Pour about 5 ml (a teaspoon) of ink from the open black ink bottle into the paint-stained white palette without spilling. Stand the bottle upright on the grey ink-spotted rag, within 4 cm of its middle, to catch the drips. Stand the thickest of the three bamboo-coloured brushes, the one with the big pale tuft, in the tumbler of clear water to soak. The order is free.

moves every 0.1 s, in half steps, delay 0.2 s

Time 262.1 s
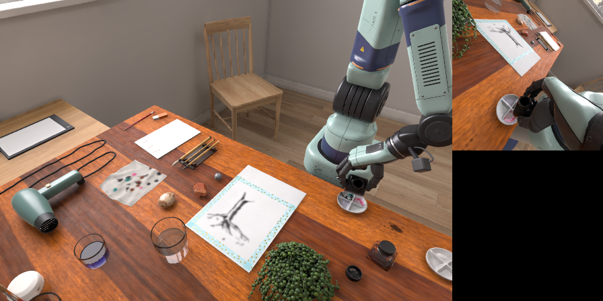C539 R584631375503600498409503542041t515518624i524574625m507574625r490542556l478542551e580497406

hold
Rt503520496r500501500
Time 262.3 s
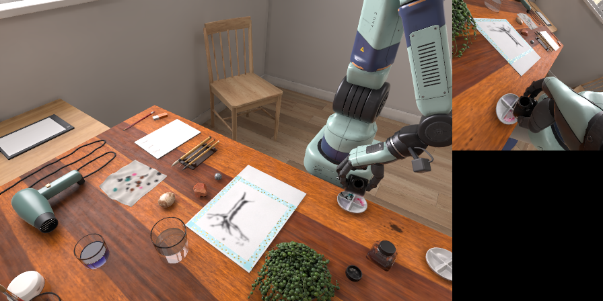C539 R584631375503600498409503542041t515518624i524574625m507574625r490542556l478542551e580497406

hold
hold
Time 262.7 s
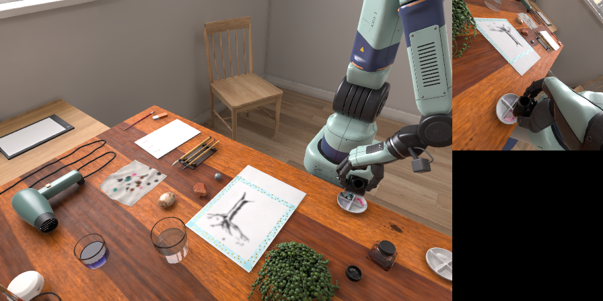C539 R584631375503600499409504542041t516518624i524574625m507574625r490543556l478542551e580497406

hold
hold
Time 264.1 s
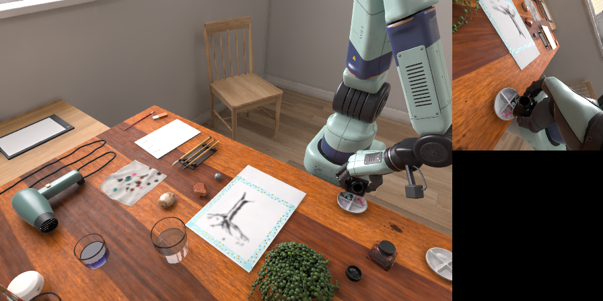C539 R585634376517595525410505543041t516518624i524575625m507574625r490543556l478542551e567503392

R500504497516500492500
R500502497515500493500
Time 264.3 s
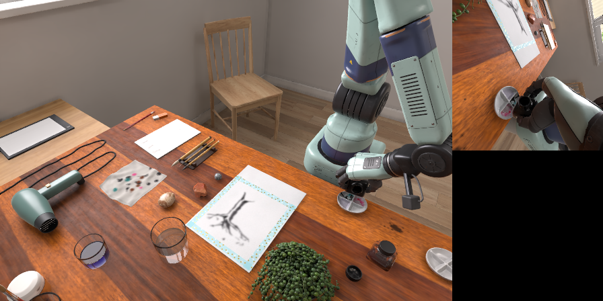C539 R585634376521592533410505543041t516518624i524575625m507574625r490543556l478542551e563506388

R500502497513500492500
R498502499513500492500
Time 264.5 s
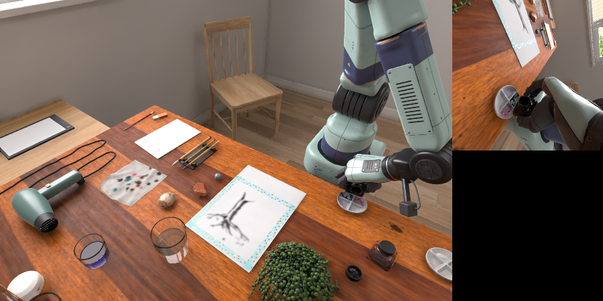C539 R585635376524589538410505544041t516518624i524575625m507574625r490543556l478542551e560508385

R498502499513500492500
R500502497513500495500
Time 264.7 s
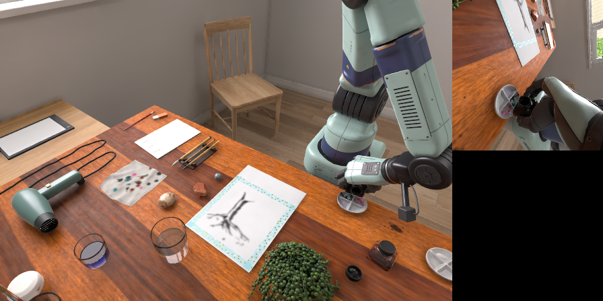C539 R585635376526587542410506544041t516518624i524575625m507574625r490543556l478542551e558509383

R500502497513500495500
R500502497513500495500
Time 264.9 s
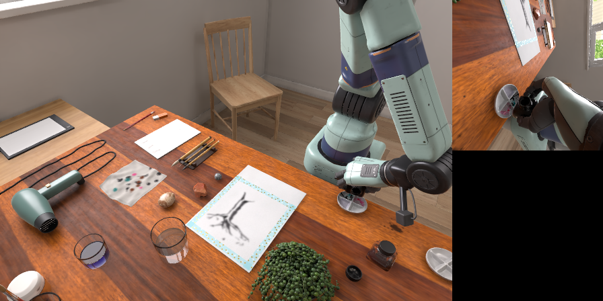C539 R585635376529584546411506544041t516518624i524575625m507574625r490543556l478542551e555512380

R498502496512500494500
R498502499512500494500t500520496i499490499
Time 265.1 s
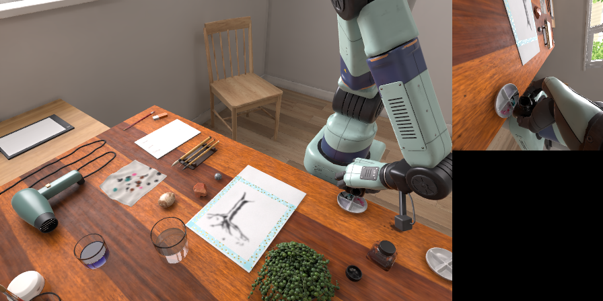C539 R585635376530582549411506545041t516518624i524575625m507574625r490543556l478542551e555513379

R498502499
R500502500505500496500
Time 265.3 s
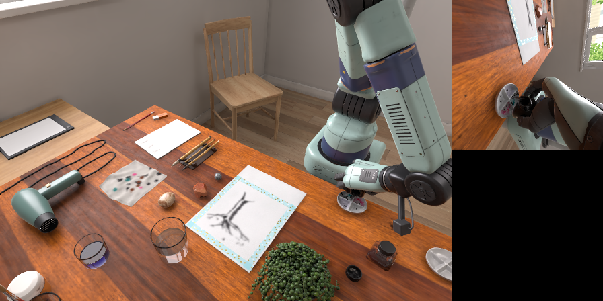C539 R585635376532579553411506545041t516518624i524575625m507574625r490543556l478542551e552515377

hold
R500500500
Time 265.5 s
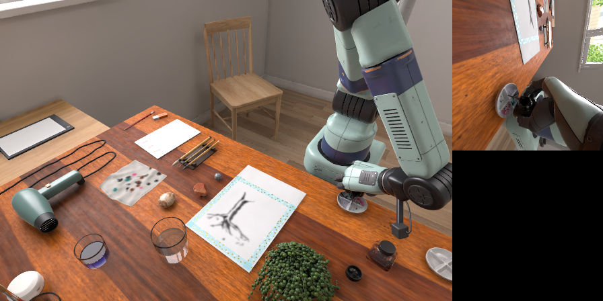C539 R585635376533577555411506545041t516518624i524575626m507574625r490543556l478542551e552516376

hold
hold
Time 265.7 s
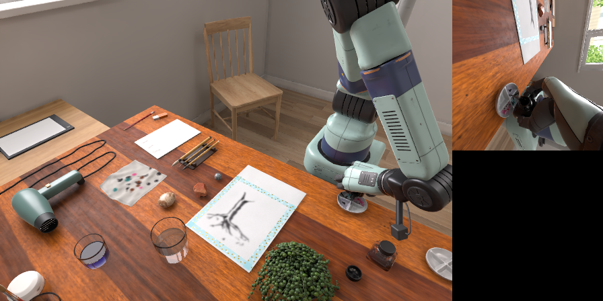C539 R585635376533576556411506545041t515518624i524575626m507574625r490543556l478542551e551516376

hold
hold
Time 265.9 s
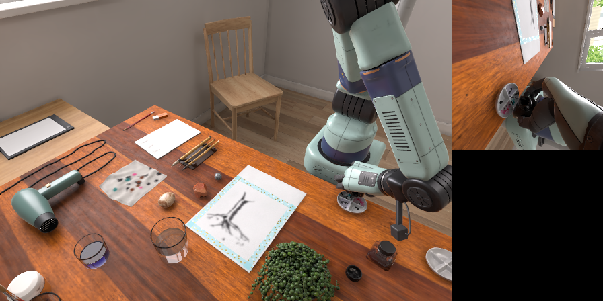C539 R585635376533576556411506545041t515518624i524575626m507574625r490543556l478542551e551516376

hold
hold
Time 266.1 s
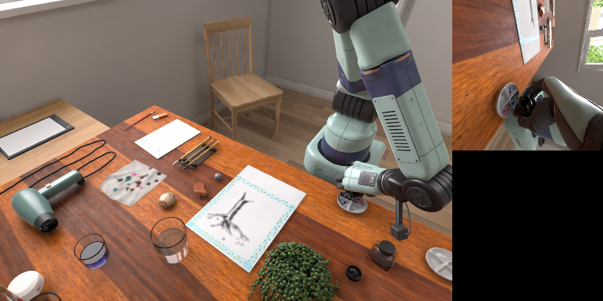C539 R585635376533576556411506545041t515518624i524575626m507574625r490543556l478542551e551516376

hold
hold
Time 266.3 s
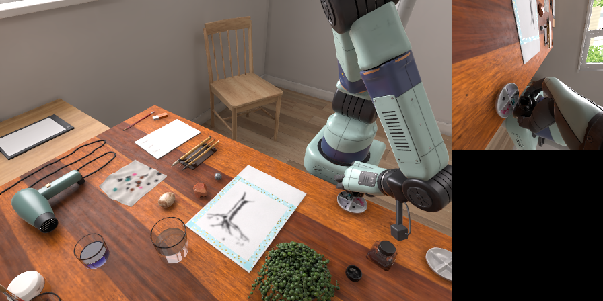C539 R585635376533576556411506545041t515518624i524575626m507574625r490543556l478542551e551516376

hold
hold
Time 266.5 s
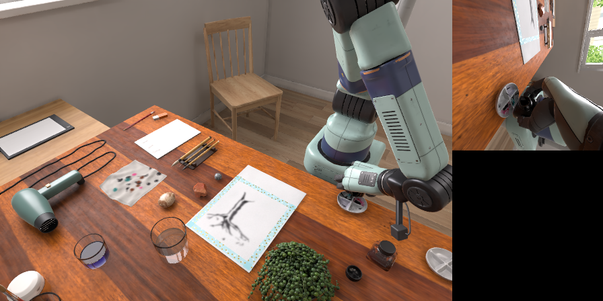C539 R585635376533576556411506545041t515518624i524575626m507574625r490543556l478542551e551516376

hold
hold
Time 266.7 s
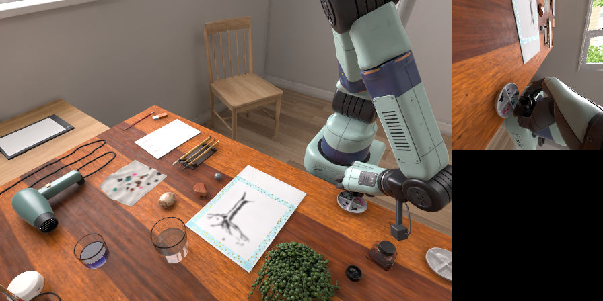C539 R585635376533576556411506545041t515518624i524575626m507574625r490543556l478542551e551516376

hold
hold
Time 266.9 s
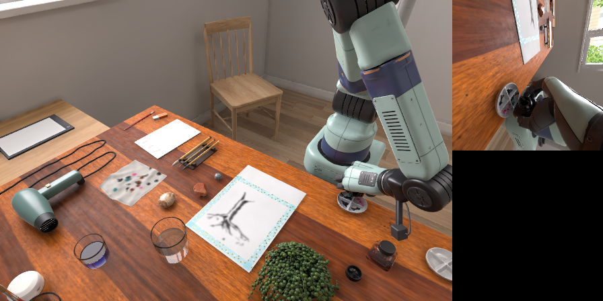C539 R585635376533576556411506545041t515518624i524575626m507574625r490543556l478542551e551516376

hold
hold
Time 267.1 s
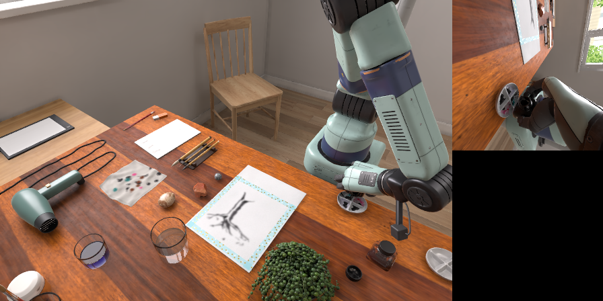C539 R585635376533576556411506545041t515518624i524575626m507574625r490543556l478542551e551516376

hold
hold
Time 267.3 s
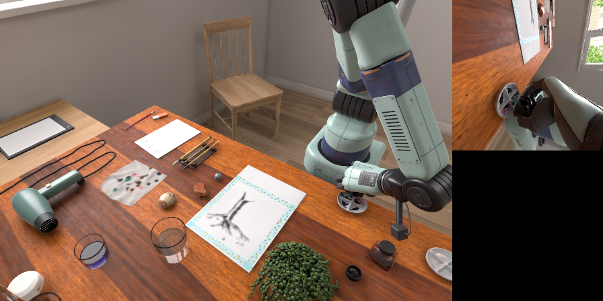C539 R585635376533576556411506545041t515518624i524575626m507574625r490543556l478542551e551516376

hold
hold
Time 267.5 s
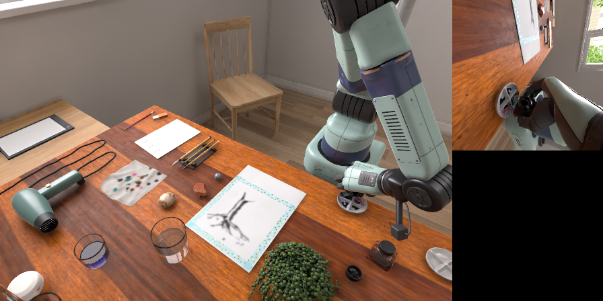C539 R585635376533576556411506545041t515518624i524575626m507574625r490543556l478542551e551516376

R500500500496500502500
R502498501492500504500
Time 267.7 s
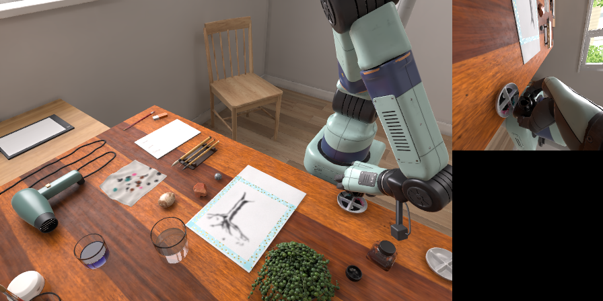C539 R585635376533576556411506545041t515518624i524575626m507574625r490543556l478542551e551516376

R500496503484500508500
R502494504479500512500
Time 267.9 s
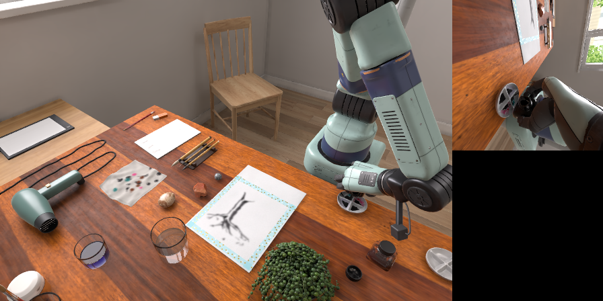C539 R585635376533577555411506545041t515518624i524575626m507574625r490543556l478542551e551516376

R502494504471500516500
R502492504466500517500
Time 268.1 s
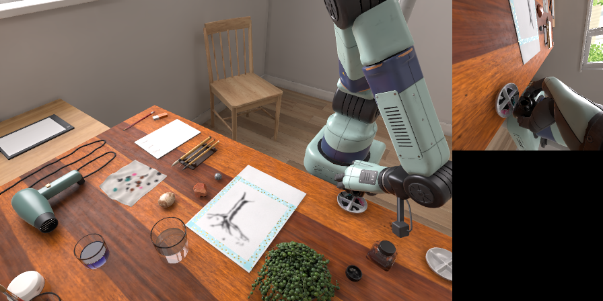C539 R585635376531579552411506545041t515518624i524575626m507574625r490543556l478542551e553514378

R504492505462500519500
R504492505460500521500
